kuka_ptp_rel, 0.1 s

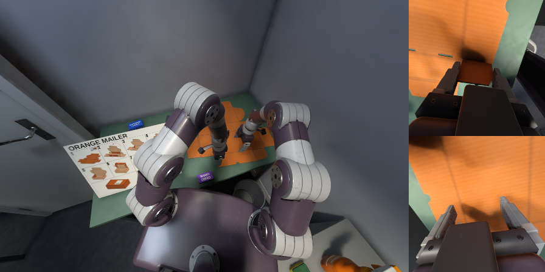R joints -6 38 28 77 16 41 -116, 494 -103 816, -6 18 -98, 94 34 0, 94. L joints -29 31 16 113 1 20 -40, 365 17 828, 0 -1 -100, -93 -36 0, 68. Torso joints 651. Base. Head 12 54. Camera 14 14 1517, 57 12 -81, 20 -98 0

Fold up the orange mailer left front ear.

R: PTP_REL {A1 0.60, A2 -1.72, A3 1.08, A4 2.13, A5 0.81, A6 -1.63, A7 1.09}
L: PTP_REL {A1 -0.06, A2 -0.38, A3 0.27, A4 0.51, A5 0.12, A6 -0.55, A7 -2.55}
L: GRIP(62.0)
